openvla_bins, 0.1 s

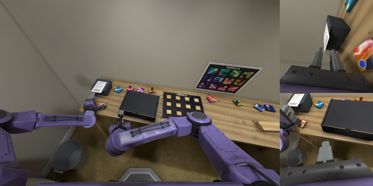R -101 163 599, -12 -8 99, 99 -12 11, 0. L -326 21 766, -16 -66 74, 2 74 67, 26. Base. Head 0 50. Camera 679, 0 -64 -77

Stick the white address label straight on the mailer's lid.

128 128 128 128 128 128 0 129 124 132 128 128 128 71 128 128 128 128 128
